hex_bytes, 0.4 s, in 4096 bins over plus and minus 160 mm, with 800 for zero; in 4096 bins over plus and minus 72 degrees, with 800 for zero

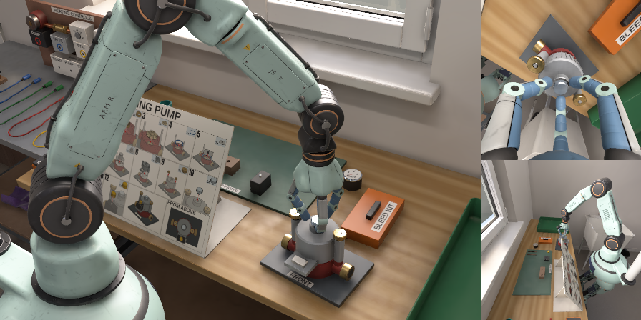R 102 793 867, 0 100 0, 90 0 -43, 32, tips 0 -24 146, 21 12 146, -21 12 147. Base. Camera 936, -4 59 80, 100 7 0

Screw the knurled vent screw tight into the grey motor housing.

7FC7FD7FF8038002D3C56800800800800800800800800800800800800
